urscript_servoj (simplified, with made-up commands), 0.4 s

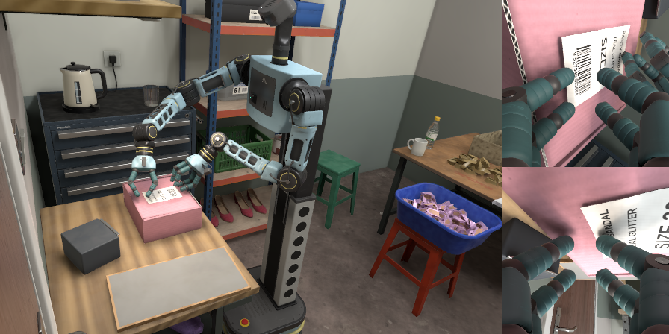R joints 66 13 -86 60 89 -46 -131, 577 48 121, 18 54 -82, -97 21 -8, 18, tips 18 -17 131, 19 17 131, -19 18 131, -19 -18 131. L joints 0 7 -49 112 -33 -77 -127, 441 25 126, 73 4 -68, 68 5 74, 19, tips 19 18 131, 19 -17 131, -19 -18 131, -19 18 131. Torso joints 910. Base. Camera 768 1182 823, -43 -78 -45, -90 43 9
right: servoj([1.1436, 0.2306, -1.4964, 1.0396, 1.5457, -0.7981, -2.2810])
right: rq_move(214)
right: set_thumb([0.018, -0.017, 0.131])
right: set_index([0.019, 0.017, 0.131])
right: set_middle([-0.019, 0.018, 0.131])
right: set_ring([-0.019, -0.018, 0.131])
left: servoj([-0.0025, 0.1169, -0.8616, 1.9479, -0.5819, -1.3475, -2.2118])
left: rq_move(212)
left: set_thumb([0.019, 0.018, 0.131])
left: set_index([0.019, -0.017, 0.131])
left: set_middle([-0.019, -0.018, 0.131])
left: set_ring([-0.019, 0.018, 0.131])
set_torso([0.910])
set_base([0.000, 0.000, 0.0000])

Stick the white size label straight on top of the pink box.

right: servoj([1.1523, 0.4255, -1.4557, 1.2005, 1.5780, -0.8441, -2.3275])
right: rq_move(191)
right: set_index([0.019, 0.024, 0.133])
right: set_middle([-0.019, 0.019, 0.131])
left: servoj([0.0476, 0.0645, -0.8083, 1.9670, -0.5282, -1.4329, -2.2953])
left: rq_move(213)
